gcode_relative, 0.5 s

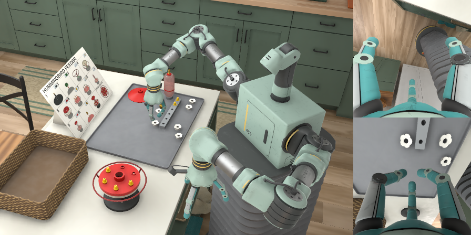R 268 -537 118, 0 0 -100, -29 96 0, 26, tips 0 -22 147, 18 10 147, -18 11 146. L 429 142 324, 0 0 -100, 0 -100 0, 142, tips 0 82 147, 71 -41 147, -71 -41 147. Base. Camera 921 884 1362, -37 -68 -63, -88 47 1

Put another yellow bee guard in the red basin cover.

T1 G91 G1 X-102.9 Y-79.2 Z-24.9 A0.2 B0.0 C-1.0 S27.2
